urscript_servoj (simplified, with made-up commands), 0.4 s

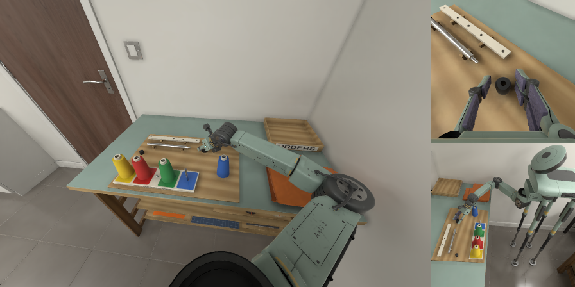R joints 57 88 -88 115 -106 53 23, 799 113 818, 52 44 -73, 65 -76 0, 48. Torso joints 573. Base. Camera 241 7 1312, 76 7 -64, 9 -100 0
servoj([0.9917, 1.5346, -1.5301, 2.0119, -1.8580, 0.9191, 0.4034])
rq_move(153)
set_torso([0.573])
set_base([0.000, 0.000, 0.0000])

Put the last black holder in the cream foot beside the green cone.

rq_move(202)
set_base([0.000, 0.000, 0.0001])
